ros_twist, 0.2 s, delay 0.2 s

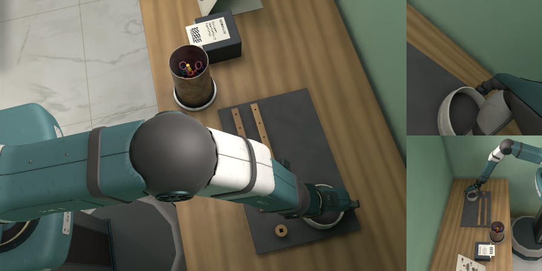R 668 -79 37, 0 0 -100, 99 -16 0, 96, tips 15 -14 122, 21 105 124, 4 99 125. Base. Camera 418 -187 945, 1 36 -93, 97 -22 -8

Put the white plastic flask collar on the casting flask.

twist: {linear: {x: 0.000, y: 0.001, z: 0.002}, angular: {x: 0.00, y: 0.00, z: 0.00}}
gripper: {position: 0.083}
thumb: {thumb_x: 0.000, thumb_y: 0.012, thumb_z: 0.002}
index: {index_x: 0.000, index_y: 0.000, index_z: 0.000}
middle: {middle_x: 0.000, middle_y: 0.000, middle_z: 0.000}
cmd_vel: {linear: {x: 0.000, y: 0.000}, angular: {z: 0.00}}
